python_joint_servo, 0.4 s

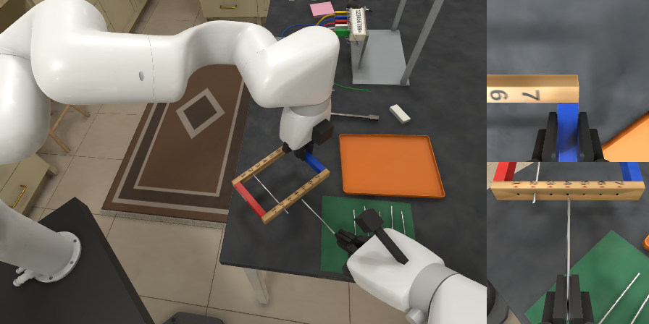R joints 116 -52 -103 124 3 33 -87, 563 -140 895, 5 79 -62, 100 -6 1, 2. L joints 29 42 -7 70 5 68 107, 660 65 889, 0 0 -100, 100 -7 0, 13. Camera 357 -184 1442, 27 48 -84, 76 -64 -12
right.servo_j([2.029, -0.906, -1.798, 2.158, 0.051, 0.572, -1.514])
right.gripper.move(0.002)
left.servo_j([0.499, 0.728, -0.125, 1.228, 0.085, 1.192, 1.874])
left.gripper.move(0.013)

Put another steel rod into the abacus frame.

right.servo_j([2.037, -0.909, -1.803, 2.167, 0.050, 0.556, -1.513])
right.gripper.move(0.000)
left.servo_j([0.498, 0.729, -0.124, 1.223, 0.086, 1.197, 1.873])
left.gripper.move(0.000)
